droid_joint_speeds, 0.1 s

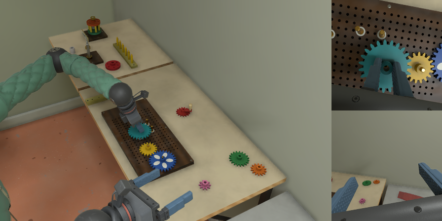R joints 45 60 0 134 -119 65 16, 651 -360 425, 93 37 -7, 37 -90 25, 110. L joints 83 53 -75 123 -108 95 73, 709 211 79, 33 4 -94, 11 -99 0, 20. Torso joints 533. Base. Camera 475 -867 1121, 23 72 -65, 95 -30 1

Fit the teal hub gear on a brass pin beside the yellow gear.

[0.00, 0.00, 0.00, 0.00, 0.00, 0.00, 0.00, 0.00, -0.03, -0.01, -0.01, 0.00, -0.04, -0.02, 0.01, 1.00, 0.000, 0.000, 0.000, 0.00]
